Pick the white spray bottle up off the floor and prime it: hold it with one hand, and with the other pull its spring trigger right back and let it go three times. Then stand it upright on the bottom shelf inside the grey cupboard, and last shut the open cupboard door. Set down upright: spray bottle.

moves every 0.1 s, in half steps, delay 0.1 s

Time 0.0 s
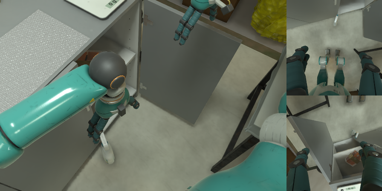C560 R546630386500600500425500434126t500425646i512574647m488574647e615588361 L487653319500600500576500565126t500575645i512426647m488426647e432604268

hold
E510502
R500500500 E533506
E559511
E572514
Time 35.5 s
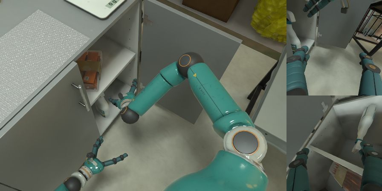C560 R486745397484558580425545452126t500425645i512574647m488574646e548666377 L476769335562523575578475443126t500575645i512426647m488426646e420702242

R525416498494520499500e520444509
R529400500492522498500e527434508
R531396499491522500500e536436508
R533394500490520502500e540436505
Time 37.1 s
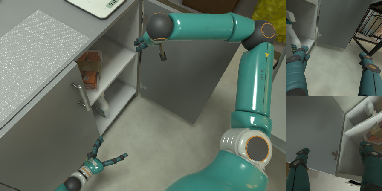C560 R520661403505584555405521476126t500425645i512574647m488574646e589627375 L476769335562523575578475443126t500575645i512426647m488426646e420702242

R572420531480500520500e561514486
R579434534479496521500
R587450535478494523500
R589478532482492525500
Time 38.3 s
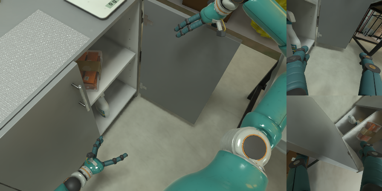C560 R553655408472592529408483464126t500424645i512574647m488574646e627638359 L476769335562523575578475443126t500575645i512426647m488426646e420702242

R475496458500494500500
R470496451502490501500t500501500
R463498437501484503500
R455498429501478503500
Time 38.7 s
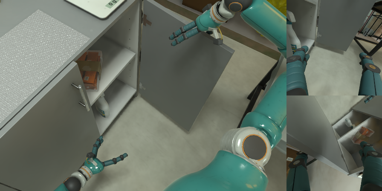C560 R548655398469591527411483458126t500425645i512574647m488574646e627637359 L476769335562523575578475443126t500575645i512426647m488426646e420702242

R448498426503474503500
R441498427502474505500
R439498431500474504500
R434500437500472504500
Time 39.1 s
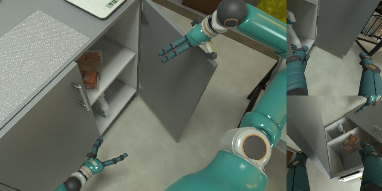C560 R536654382462590523421481442126t500425645i512574647m488574646e625636360 L476769335562523575578475443126t500575645i512426647m488426646e420702242

R427500443502470505500
R423498447502470505500
R420498453500470504500
R416498462500470504500t500501501
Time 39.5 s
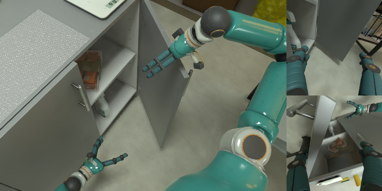C560 R520654370455588515436480426126t500424645i512574647m488574646e616634366 L476769335562523575578475443126t500575645i512426647m488426646e420702242

R414500472502468505500
R412500482501468507500
R412498491499470506500
R419498500499472506500e434496518
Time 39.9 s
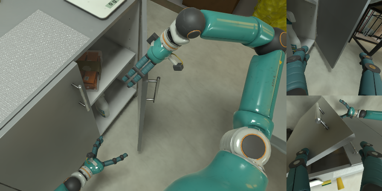C560 R501654364450587504456478413126t500424645i512574647m488574646e601632373 L476769335562523575578475443126t500575645i512426647m488426646e420702242

R426500508500472504500e443496514
R434500514502476505500
R442500517500478504500
R449500521500480504500
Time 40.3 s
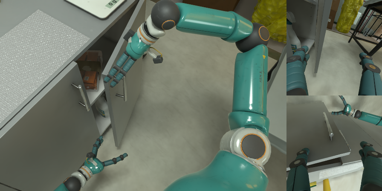C560 R486654365448585494474477406126t500425646i512574647m488574646e587631377 L476769335562523575578475443126t500575645i512426647m488426646e420702242

R455500521500482504500
R464500521500486504500
R469498519499488502500
R475498515499490502500
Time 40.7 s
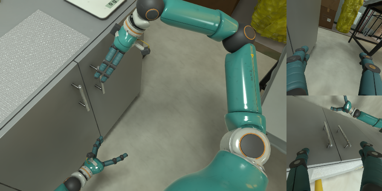C560 R476654370447584486488476404126t500425646i512574647m488574646e576634378 L476769335562523575578475443126t500575645i512426647m488426646e420702242

R482500511501494503500
R492500507
R497500503500498500500
hold
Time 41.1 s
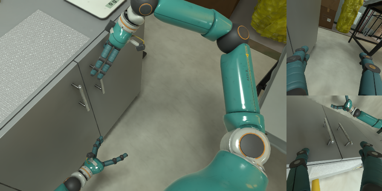C560 R473653372447583484492476403126t500425646i512574647m488574646e574634379 L476769335562523575578475443126t500575645i512426647m488426646e420702242

hold
R513498491
R528494482
R546488471
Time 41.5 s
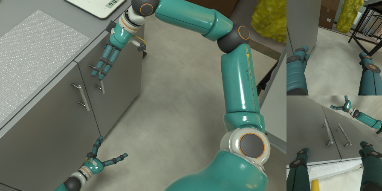C560 R475653370447583484492476403126t500425646i512574647m488574646e574634379 L476769335562523575578475443126t500575645i512426647m488426646e420702242

R559486461e561488492
R566484456
R564484457
R551488466
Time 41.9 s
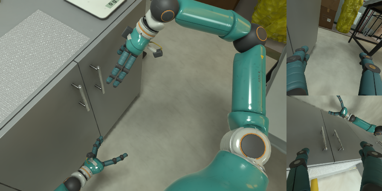C560 R489650361446583484492476403126t500425646i512574647m488574646e589632377 L476769335562523575578475443126t500575645i512426647m488426646e420702242

R535492476
R517496488
hold
R500500500
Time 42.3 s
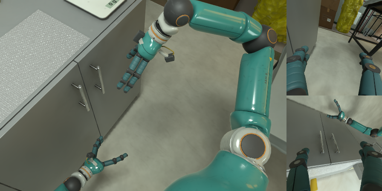C560 R494649358447583484492476403126t500425646i512574647m488574646e593632376 L476769335562523575578475443126t500575645i512426647m488426646e420702242

hold
hold
hold
hold
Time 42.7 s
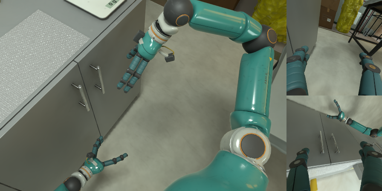C560 R494649358447583484492476403126t500425646i512574647m488574646e593632376 L476769335562523575578475443126t500575645i512426647m488426646e420702242

R500500500
hold
hold
hold
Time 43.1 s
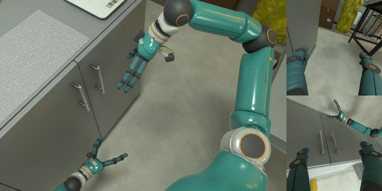C560 R494649358447583484492476403126t500425646i512574647m488574646e593632376 L476769335562523575578475443126t500575645i512426647m488426646e420702242

done
